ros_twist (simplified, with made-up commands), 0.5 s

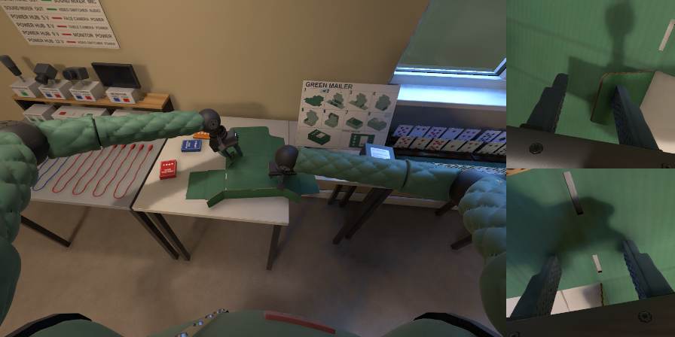R 708 -115 17, 35 1 -93, -4 100 0, 62. L 780 78 68, 2 -41 -91, -4 91 -41, 45. Base. Head 0 50. Camera 138 0 754, 64 0 -77, 0 -100 0

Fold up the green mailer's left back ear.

right_twist: {linear: {x: 0.000, y: -0.001, z: 0.000}, angular: {x: 0.00, y: 0.00, z: 0.00}}
right_gripper: {position: 0.061}
left_twist: {linear: {x: 0.002, y: -0.057, z: -0.075}, angular: {x: 0.50, y: 0.02, z: 0.00}}
left_gripper: {position: 0.045}
cmd_vel: {linear: {x: 0.000, y: 0.000}, angular: {z: 0.000}}
head: {pan: 0.00, tilt: 0.00}
